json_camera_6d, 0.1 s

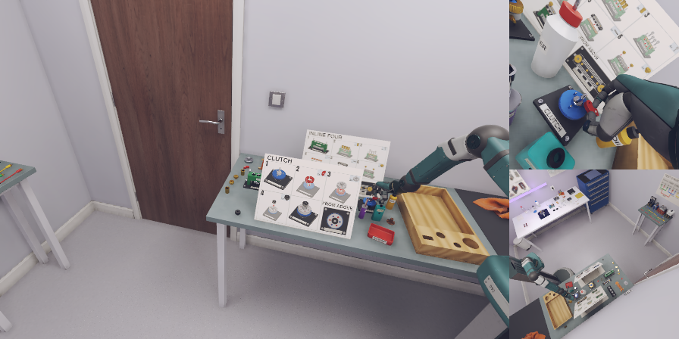R 595 146 1311, -7 78 62, -7 -63 78, 4, tips 17 31 107, 19 55 109, 6 46 63. Base. Camera 859, 6 -83 -55
{"arm": {"position": [0.595, 0.146, 1.311], "rotation": [-0.995, -0.007, -0.101, -0.074, -0.626, 0.776], "gripper": 0.004, "thumb": [0.017, 0.031, 0.107], "index": [0.019, 0.055, 0.109], "middle": [0.006, 0.046, 0.063]}, "base": [0.000, 0.000, 0.000]}

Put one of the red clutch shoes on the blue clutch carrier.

{"arm": {"position": [0.594, 0.149, 1.314], "rotation": [-0.995, -0.009, -0.102, -0.073, -0.634, 0.770], "gripper": 0.000, "thumb": [0.017, 0.036, 0.103], "index": [0.021, 0.044, 0.102], "middle": [0.006, 0.046, 0.062]}, "base": [0.000, 0.000, 0.000]}
